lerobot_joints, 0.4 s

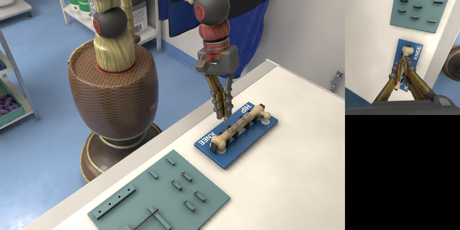R joints 22 0 25 92 -2 43 -109, 596 -231 135, 30 -14 -94, -95 1 -31, 7. Torso joints 46. Base. Camera 757 -825 730, -34 61 -72, 88 48 0
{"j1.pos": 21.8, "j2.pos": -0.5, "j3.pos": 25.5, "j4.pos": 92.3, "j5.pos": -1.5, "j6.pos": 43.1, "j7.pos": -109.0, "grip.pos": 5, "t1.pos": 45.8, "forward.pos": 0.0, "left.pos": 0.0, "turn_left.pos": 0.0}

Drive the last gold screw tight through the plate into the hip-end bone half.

{"j1.pos": 13.2, "j2.pos": 13.3, "j3.pos": 20.7, "j4.pos": 79.7, "j5.pos": 0.0, "j6.pos": 63.3, "j7.pos": -111.3, "grip.pos": 0, "t1.pos": 45.8, "forward.pos": -0.2, "left.pos": 0.1, "turn_left.pos": 0.0}
